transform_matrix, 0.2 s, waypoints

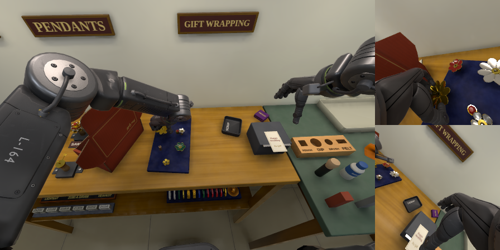R 435 -313 257, 0 0 -100, 100 0 0, 81, tips 13 -10 103, 18 89 104, 3 90 105, -11 90 102, -24 88 86. L 564 54 43, 0 1 -100, -59 -81 0, 26, tips 13 -13 90, 13 -68 91, 5 -37 58, -8 -34 51, -18 -33 47. Base. Camera 132 -10 564, 65 -6 -76, -9 -100 0
right matrix: 0.000 1.000 -0.002 0.435 1.000 0.000 0.002 -0.313 0.002 -0.002 -1.000 0.257; gripper: 0.081; thumb: 0.013 -0.010 0.103; index: 0.018 0.089 0.104; middle: 0.003 0.090 0.105; ring: -0.011 0.090 0.102; little: -0.024 0.088 0.086
left matrix: 0.807 -0.591 -0.002 0.564 -0.591 -0.807 0.006 0.054 -0.005 -0.004 -1.000 0.043; gripper: 0.026; thumb: 0.013 -0.013 0.090; index: 0.013 -0.068 0.091; middle: 0.005 -0.037 0.058; ring: -0.008 -0.034 0.051; little: -0.018 -0.033 0.047
base: 0.000 0.000 0.000

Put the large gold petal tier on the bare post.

right matrix: 0.000 1.000 -0.002 0.435 1.000 0.000 0.001 -0.313 0.001 -0.002 -1.000 0.257
left matrix: 0.796 -0.605 -0.003 0.562 -0.605 -0.796 -0.002 0.056 -0.002 0.004 -1.000 0.083; gripper: 0.023; thumb: 0.013 -0.016 0.090; index: 0.013 -0.066 0.091; ring: -0.008 -0.035 0.051
